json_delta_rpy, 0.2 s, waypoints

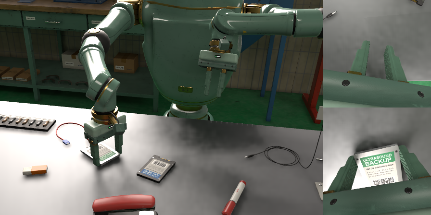R 666 -142 17, -2 0 -100, 85 -52 -1, 69. L 466 127 158, 45 -4 -89, -9 -100 0, 26. Camera 1429 174 595, -87 -18 -46, -22 98 2

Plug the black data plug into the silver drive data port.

{"right": {"position": {"x": -0.2, "y": -0.8, "z": -4.5}, "rotation": {"roll": -0.1, "pitch": -0.4, "yaw": 0.2}, "grip": 0.54}, "left": {"position": {"x": -0.1, "y": 0.0, "z": 0.1}}}
